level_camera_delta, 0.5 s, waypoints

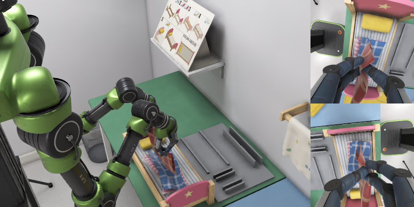R -32 990 984, 0 100 0, -91 0 -42, 0, tips 0 3 142, 12 14 144, -12 1 146. L -108 1001 1138, 0 100 0, 87 0 49, 0, tips 0 7 146, 12 -5 147, -12 -4 148. Base. Camera 1292, -5 61 79, 100 8 0

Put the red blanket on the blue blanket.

R467514484500500500501t500515490i500492497m500482491 L471514485500500500500t500475485i500519490m500521488 B500500500
